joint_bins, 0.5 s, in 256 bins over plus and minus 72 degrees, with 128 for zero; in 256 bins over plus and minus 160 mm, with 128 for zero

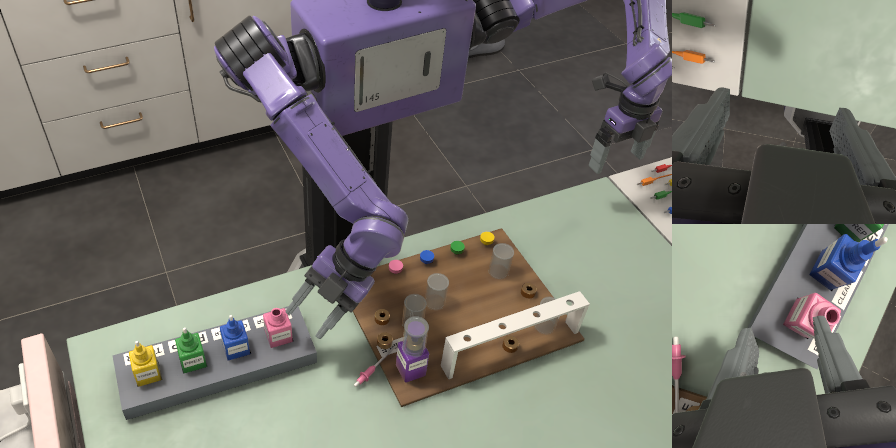R joints 139 22 18 93 -40 -89 112, 532 -371 970, -5 -56 -83, -75 -52 40, 52. L joints 152 70 31 117 -42 -101 67, 432 338 982, 0 0 -100, 0 -100 0, 94. Torso joints 711. Base. Camera 1214 -629 1971, -62 28 -73, 41 91 0

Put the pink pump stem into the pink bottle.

112 146 153 116 123 120 37 60 128 128 128 128 128 128 128 255 128 128 128 128
